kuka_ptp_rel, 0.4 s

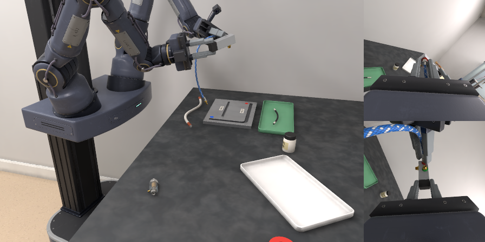R joints -13 43 26 129 10 -87 60, 493 36 282, 93 31 20, -14 -19 97, 28. L joints -20 15 -26 128 128 55 50, 512 108 302, 80 -60 1, -52 -67 53, 19. Torso joints 475. Camera 892 -901 504, -43 80 -43, 88 47 -2

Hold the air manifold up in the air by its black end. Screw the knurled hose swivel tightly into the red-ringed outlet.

R: GRIP(0.0)
L: PTP_REL {A1 5.11, A2 -0.64, A3 5.82, A4 0.12, A5 0.20, A6 -1.39, A7 46.49}
